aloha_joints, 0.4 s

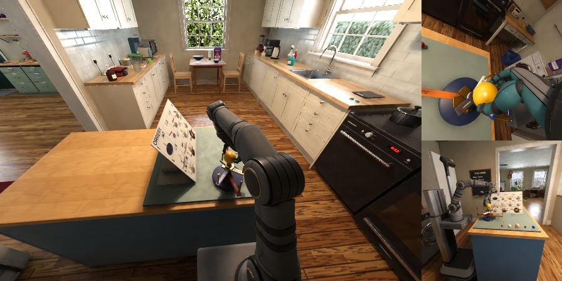R joints -7 20 6 79 -18 102 142, 450 28 1031, 12 14 -98, -62 -76 -19, 45, tips 13 10 105, 20 68 105, 5 68 105. Torso joints 495. Base. Head -5 39. Camera 25 152 1478, 77 -7 -63, -9 -100 0
[-0.129, 0.353, 0.098, 1.375, -0.312, 1.780, 2.479, 0.56, 0.013, 0.010, 0.105, 0.020, 0.068, 0.105, 0.005, 0.068, 0.105, 0.495, 0.000, 0.000, 0.000, -0.086, 0.687]

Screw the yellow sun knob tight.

[-0.125, 0.466, 0.007, 1.212, -0.066, 1.930, 3.013, 0.37, 0.016, 0.030, 0.101, 0.019, 0.057, 0.104, 0.005, 0.058, 0.103, 0.495, 0.000, 0.000, 0.000, -0.084, 0.687]
